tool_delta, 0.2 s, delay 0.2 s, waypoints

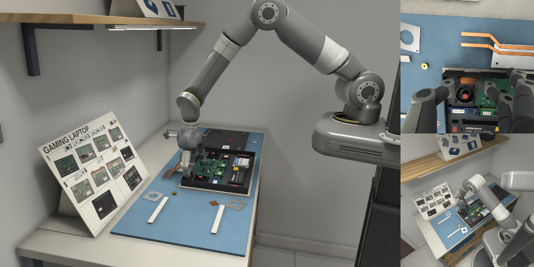R -31 536 1140, -1 100 0, 23 0 97, 31, tips 0 -28 176, 30 94 177, 0 26 178, -30 96 176. Base. Camera 593, 1 32 95, 100 -2 0

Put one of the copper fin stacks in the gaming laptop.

R500500502500500500485t500513495i500508495m500479492r500508496 B500500500
